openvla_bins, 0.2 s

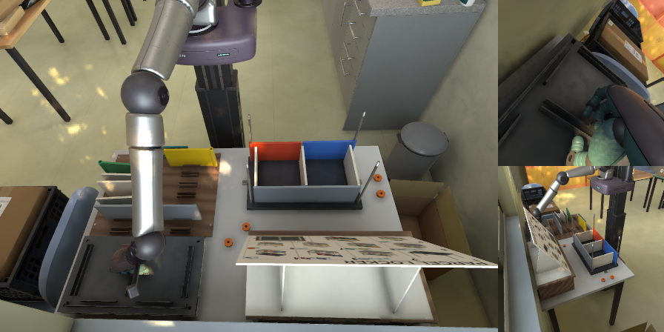R -344 320 869, 6 57 82, -100 1 7, 17, tips 17 25 106, 17 69 107, 6 43 75, -10 40 66, -22 39 60. Base. Camera 917, -6 -57 -82

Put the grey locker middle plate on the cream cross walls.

128 128 128 128 128 128 45 128 128 128 128 128 128 128 128 128 128 128 128 128 128 128 128 128 128
